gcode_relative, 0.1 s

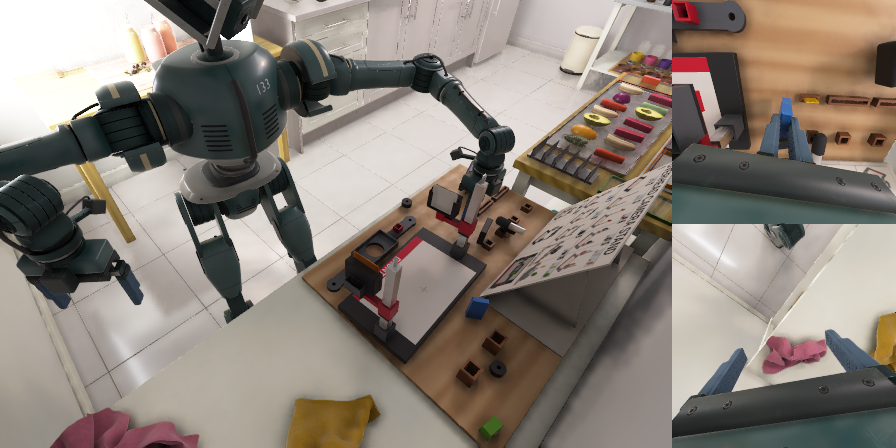R 350 -371 1018, 1 0 -100, 50 87 0, 110. L 446 475 866, 0 0 -100, 0 100 0, 12. Base. Camera 854 -231 1544, -59 39 -71, 55 84 0

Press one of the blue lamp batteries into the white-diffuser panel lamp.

T2 G91 G1 X-0.7 Y-2.9 Z23.6 A0.0 B0.0 C0.5 S6.3
